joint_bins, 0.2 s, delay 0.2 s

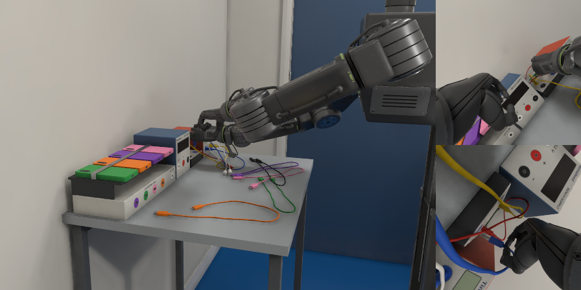R joints 29 38 -42 71 -64 -26 31, 681 -363 916, 73 -68 -11, 68 73 6, 0, tips 14 31 91, 16 44 93, 5 37 57, -8 35 51, -18 34 45. L joints 62 -1 -84 80 2 -65 75, 571 -173 968, 40 -14 -91, -86 29 -42, 6, tips 14 -26 90, 15 -52 91, 5 -36 62, -8 -34 56, -18 -33 50. Torso joints 783. Base. Camera 176 1079 1255, 26 -93 -24, -96 -27 1

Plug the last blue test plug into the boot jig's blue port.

127 128 129 128 126 128 132 0 128 128 128 128 128 128 128 128 128 128 128 128 128 128 128 128 128 128 128 128 128 128 20 128 128 128 128 128 128 128 128 128 128 128 128 128 128 128 128 128 128 128
